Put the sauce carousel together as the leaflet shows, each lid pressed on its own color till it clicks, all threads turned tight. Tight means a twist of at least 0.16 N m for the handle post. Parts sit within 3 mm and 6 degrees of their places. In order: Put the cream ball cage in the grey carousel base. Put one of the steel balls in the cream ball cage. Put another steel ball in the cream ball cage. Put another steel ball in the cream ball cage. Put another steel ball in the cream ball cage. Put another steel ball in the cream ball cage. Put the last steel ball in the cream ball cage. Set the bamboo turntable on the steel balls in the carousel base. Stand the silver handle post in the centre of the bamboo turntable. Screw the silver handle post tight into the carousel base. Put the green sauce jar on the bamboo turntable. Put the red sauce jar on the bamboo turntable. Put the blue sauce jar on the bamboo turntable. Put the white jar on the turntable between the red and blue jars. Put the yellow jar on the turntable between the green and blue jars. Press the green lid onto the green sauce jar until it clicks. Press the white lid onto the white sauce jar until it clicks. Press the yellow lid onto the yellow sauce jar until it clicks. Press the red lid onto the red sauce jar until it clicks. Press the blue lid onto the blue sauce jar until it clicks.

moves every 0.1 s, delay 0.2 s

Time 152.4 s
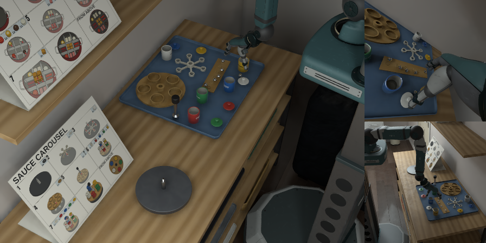C547 R551842653500600500439500579096t515488623i521606624m504606625e574701629

Re501499499
Re502499498
Re502500498
R500499500e502499497
Re502499497
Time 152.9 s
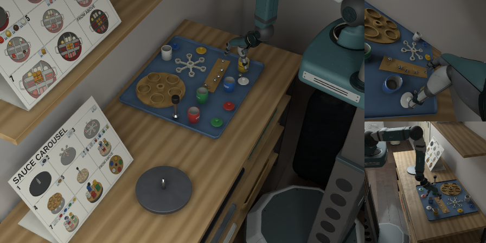C547 R551842653500600500439500579096t515488623i521606624m504606625e575701628

Re503500497
R500499500e503499496
Re504500495
Re504500495
Re504500495
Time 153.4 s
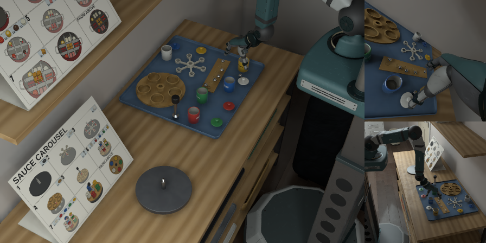C547 R551842653500600500439500579096t515488623i521606624m504606625e577701626

Re504500494
Re505501493
Re506501492
Re507501492
Re507501491
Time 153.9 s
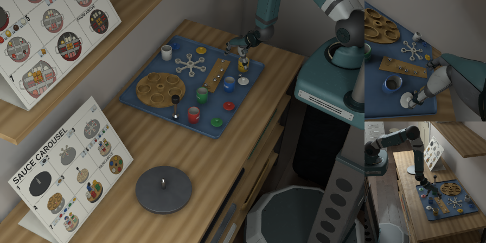C547 R551842653500600500439500579096t515488623i521606624m504606625e579702623

Re507502491
Re507502491
Re507502491
Re508502490
Re508503489
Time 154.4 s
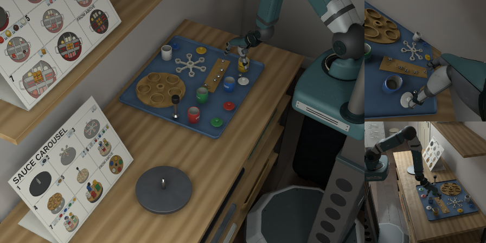C547 R551841653500600500439500579096t515488623i521606624m504606625e583703618

Re509503489
Re509504489
Re509504489
Re509505489
Re509505488
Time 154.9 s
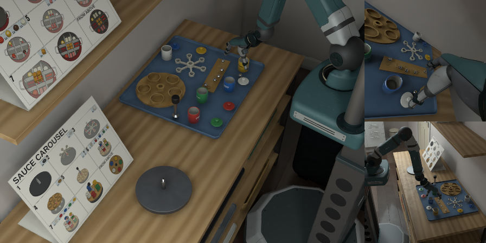C547 R551842653500600500439500579096t515488623i521606624m504606625e588705612

Re510506488
Re510506487
R500500501e510507488
Re508506490
Re506505492
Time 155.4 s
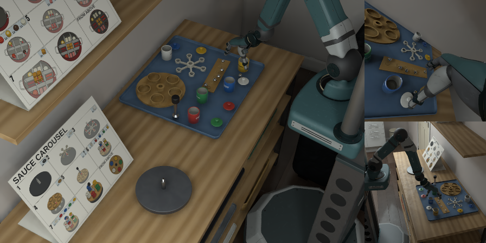C547 R551842653500600500439500579096t515488623i521606624m504606625e593708606

Re505505493
R500501500e504504494
Re504504495
hold
R500501500e502502497
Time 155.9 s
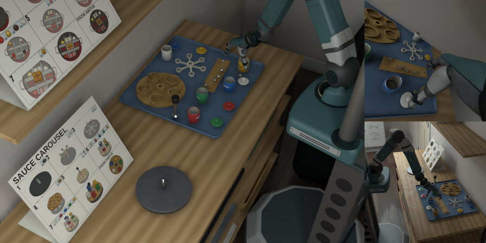C547 R551842653500600500439500579096t515488623i521606624m504606625e596710602

hold
hold
hold
hold
hold
Ri499500500m500493500
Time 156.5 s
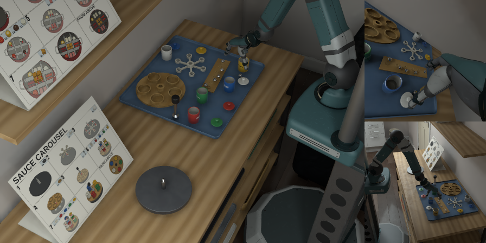C547 R551842653500600500439500579096t515488623i521606624m504606625e596711601

Ri497500500m500467494
Ri495500500m501445473
Ri495500500m502450457
Rm502473461
hold
Rm500498492
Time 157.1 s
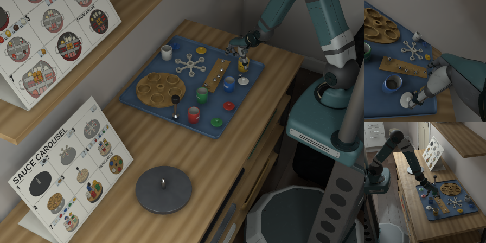C547 R551842653500600500439500579073t515488623i516605624m506546585e596711601

Rm500499494
hold
hold
R497493501t500510502i500484502
R492488505t500512502i500483502
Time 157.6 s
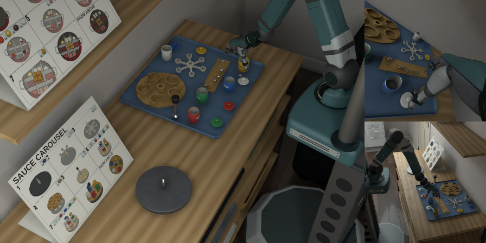C547 R551842653500600500439500579072t515488623i515605624m506544574e596711601

R480490512499501502500t500513501i500486501
R467498519498502503500t500510500i500489500
R458506524497503504500t500509500i500490500
R455510526497503504500t500510500i500490500
R455514526497503504500t500509500i500496500
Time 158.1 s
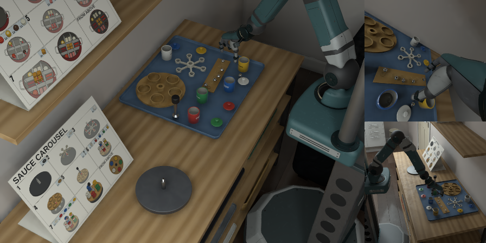C547 R538839660496600497441500580043t515505625i515582626m506544574e592714603

R456516526498504504500t500509500i500496500
R457519525498504505500t500500499i500495499
R458521524498504505500t500509498i501484497m500500498
R463524521498503504500t500503500i500500499m500500501
R469525518499502503500t501511499i501493499m500500499
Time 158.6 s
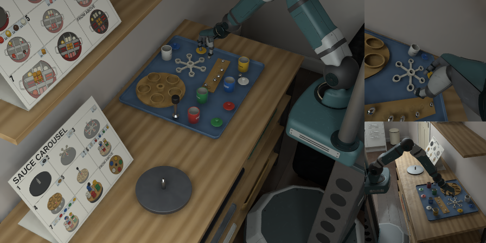C547 R515848674489599492446501584028t515515624i515571625m506544574e579731613

R481523511500502503500t500499500i500508501m500500501
R492519505i499505501
R498511502
hold
Ri500501500
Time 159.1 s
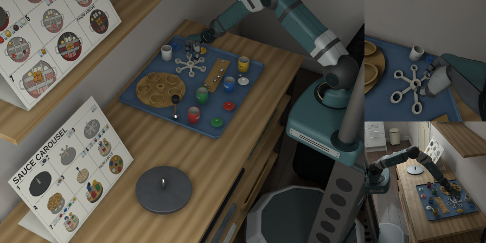C547 R505859679485598491448500586026t515518624i515575625m506543574e573743618

hold
R500501500
R499507499
R498513498500499500500
R499517498
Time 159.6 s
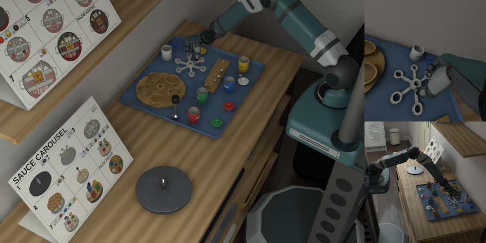C547 R505860679485598491448500586027t515518624i515576625m506543574e573744618

R499516499
R500513500
R500509500500500500500
hold
hold
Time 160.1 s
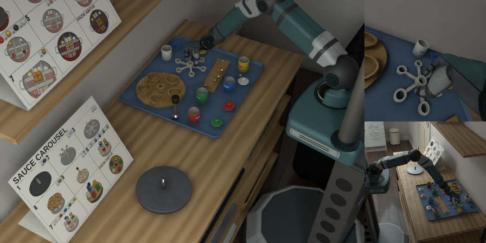C547 R505867678485599491448500585027t515518624i515576625m506543574e571749619

R500500500
hold
Rt500505500i500495500
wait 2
Rt500503500i500495500
Rt500503500
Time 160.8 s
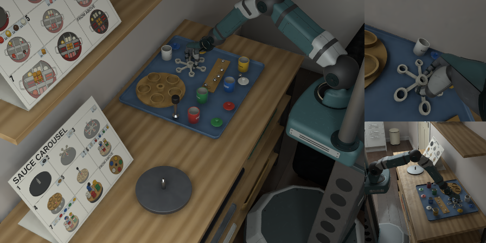C547 R505867678485599491448500585021t515521624i515572625m506543574e571750619

Ri500495500
Rt500503500i500495500
Rt500503500i500495500
Rt500499500i500499499
Rt500506499i501493498m500500499
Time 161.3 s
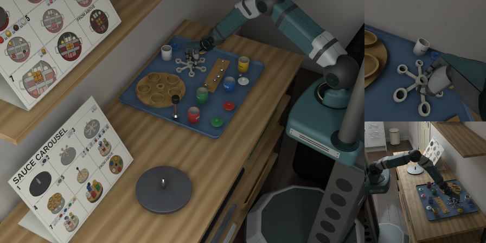C547 R505867678485599491448500585016t515524624i515567626m506543574e571750619

Rt501512497i502487496m500500497
Rt501517496i502484496
Rm500500497
Rt501517496m500500497
Ri502485495m500500497
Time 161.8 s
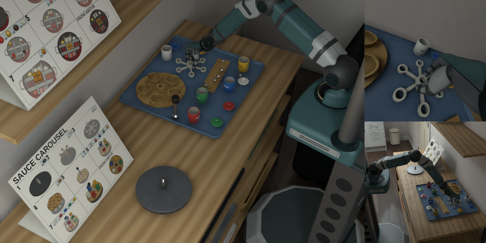C547 R505868678485599491448500585014t516525624i516564625m506544571e571750619

Rm500500497
Rm500500497
R500498500
R500491500m500500497
R500482498
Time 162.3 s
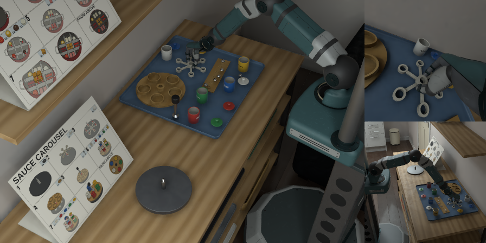C547 R505867678485599491448500585014t516525624i515564625m506544567e571749619

R499470492500499500500
R497461486500498500500m500501498
R495459475500496500500
R494463465500495500500
R493468457500494500500
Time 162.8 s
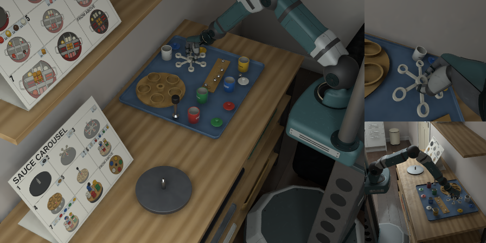C547 R504853674485598491446500584014t516525624i515564625m507544563e574736613

R492473452499493499500
R491479450499492499500
R490483448500491500500
R490487447500491500500
R491489446499491500500
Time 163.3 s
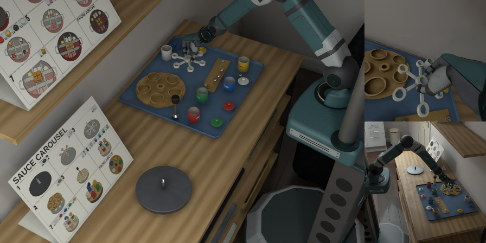C547 R500839650487599489436500576015t516525624i515564625m507545563e576722599

R490491446499490500500
R490492445500490500500
R490494445499490500500
R490496444499489500500
R489497444500489500500
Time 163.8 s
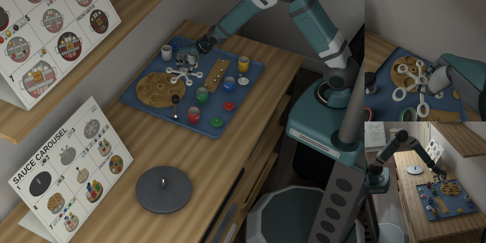C547 R496834622489599487423499564015t516525624i515564625m507545563e577715586

R490498444500489500500
R490499444499489500500
R491501444499489499500
R491502444499489500500
R490502444500489500500
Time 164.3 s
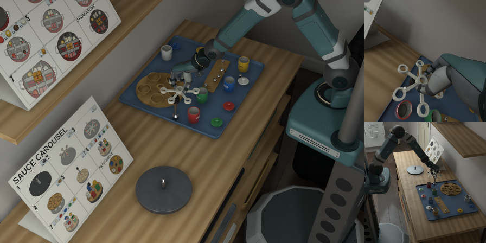C547 R491833593492599485412500547015t516525624i515564625m507545563e576713575

R490503444500488500500
R491504444500489500500
R491504443499489500500
R491505444499489500500
R491506445500489500500
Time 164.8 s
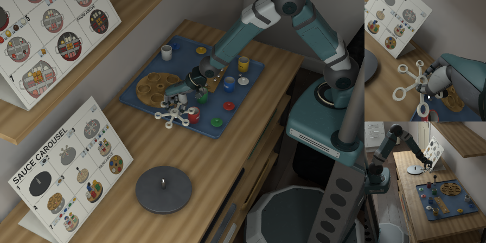C547 R487834565495599484404500528015t516525624i515564625m507545563e572714564

R492507445500489500500
R492508444499490501500
R492509444499490501500
R492511445500490500500
R492513447500491500500
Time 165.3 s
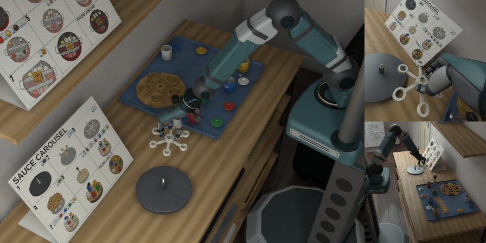C547 R482838536499599483400500508015t516525624i515564625m507545563e567720553

R493515452499492500500
R494516458499493500500
R496517472
R498516486499498501500
R500510496
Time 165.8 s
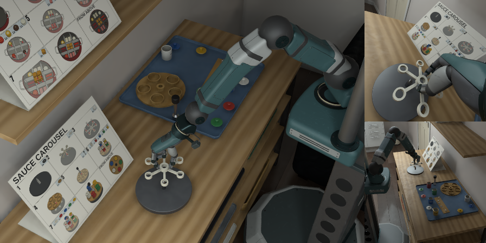C547 R478846511502599483400501493015t516525624i515564625m507545563e561729542

hold
R501500500500500500500
R500499500
hold
hold
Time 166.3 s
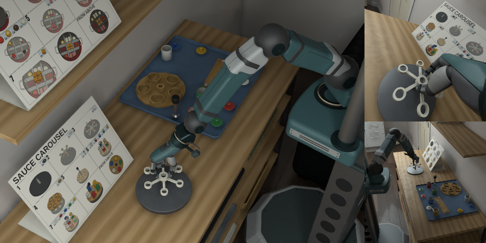C547 R478850509501598483400500492015t516525624i515564625m507545563e560731541

hold
R500494500501498500500
R500489499503496500500
R500490498505493500500
R500495497507491501500
R500503498506492501500
R500509498503495501500
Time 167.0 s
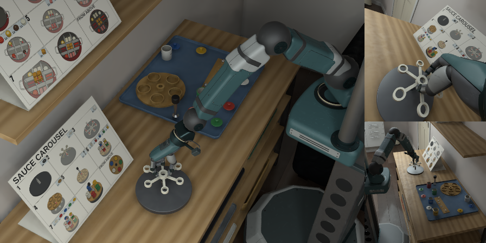C547 R478846509502599488401500484015t516525624i515564625m507545563e561729541

R500508499
hold
R500500500500500500500
Rt500517495
hold
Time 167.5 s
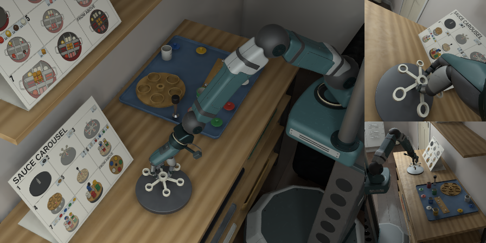C547 R478849508502600493402500478015t516525624i515564625m507545563e560731541

R500502501
R500504501
R500506500
R500506500
R500506500
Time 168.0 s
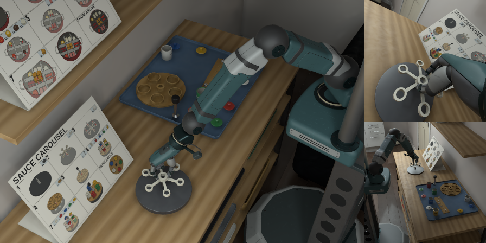C547 R478851509502600493402500478014t515526624i515565625m507545563e559732540

R500505500
R500505500
R500505500
R500506500
R500506500
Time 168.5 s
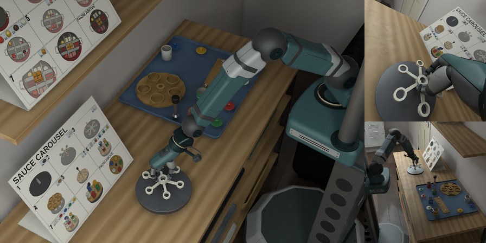C547 R478854508502600493402500478014t515526624i515565625m507545563e558734540

R501506500
R500505500
R500505500
R500505500
R500506500
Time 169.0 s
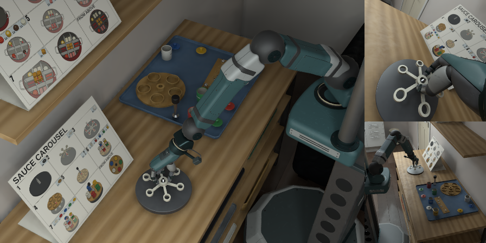C547 R478857508502600493402500478014t514526624i515565625m507545563e557736540

R500506500
R500506500
R500506500
R500505500
R500505500
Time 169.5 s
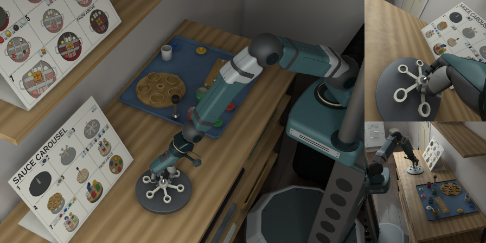C547 R478860509502600493402500478014t514526624i515565625m507545563e556738539

R500506500
R500506500
R500506500t503517496
R500504500
R500502500
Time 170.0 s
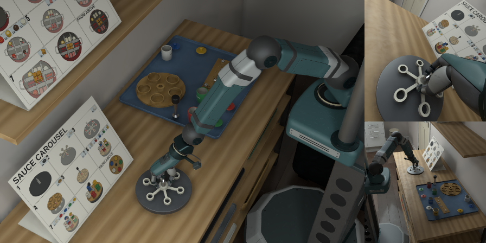C547 R478863509502600493402500478014t514526624i515565625m507545563e555741539

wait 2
Rt501509498i501493498
R500499500t500500499i500499500
Rt500498500i500502500
R500498501t500496500i500504500
R501493504501500500500t500494500i500508500m500500502
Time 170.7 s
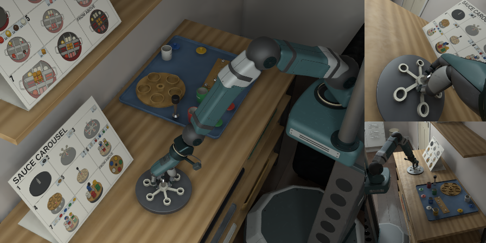C547 R478863508502600493402500478017t515524624i515566625m507545563e555741539

R503487509502499500500m500497505
R510485522503499501500t500498500m500498508
R517487534504499501500m500499507
R521489542506499501500m500501506
R524490546506499501500
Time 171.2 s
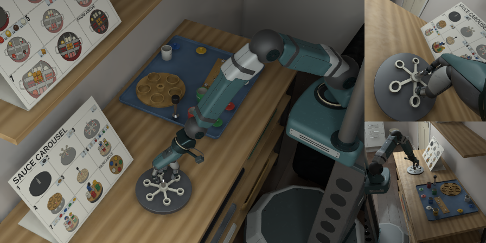C547 R482858517500600497403500477025t515519624i515574625m507542570e558734543

R525492548506499501500
R525493548507499501500
R525494548507500501500
R525494548506501501500
R525494549506501501500m500500501
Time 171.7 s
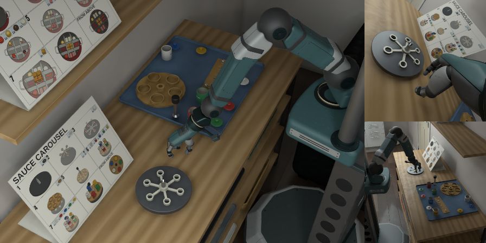C547 R495853542497600508403500475025t515519624i515574625m507543574e564723554

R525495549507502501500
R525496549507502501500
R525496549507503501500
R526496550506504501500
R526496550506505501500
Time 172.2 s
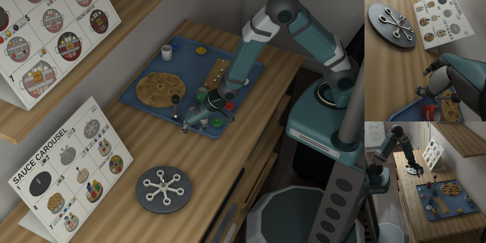C547 R508851567495598520402500479025t515519624i515574625m507543574e570716565

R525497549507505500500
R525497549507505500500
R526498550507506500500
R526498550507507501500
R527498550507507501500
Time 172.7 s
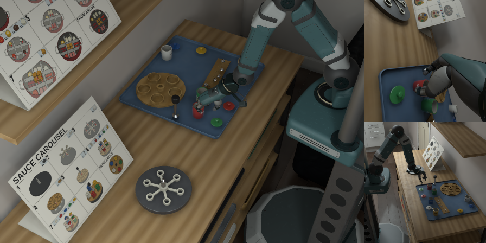C547 R522849593496595531401500488025t515519624i515574625m507543574e576713577

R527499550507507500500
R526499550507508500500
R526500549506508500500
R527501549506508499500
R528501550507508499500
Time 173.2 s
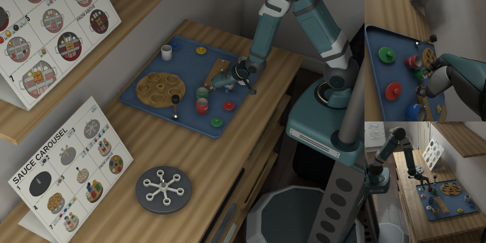C547 R535848618500591542400500502025t515519624i515574625m507543574e581713589

R527502550507508499500
R527503550507509499500
R527505550507509499500
R526506548507508499500
R524510544506507499500
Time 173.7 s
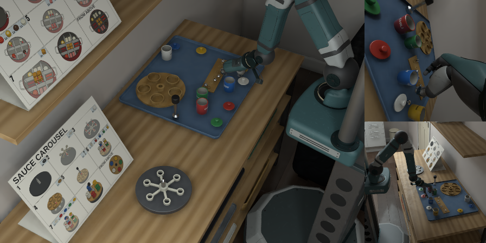C547 R549849644509585552401500517025t515519624i515574625m507543574e586716602

R520513538505506499500
R514516525503504499500
R508516512
R503510504
R501504501501500500500
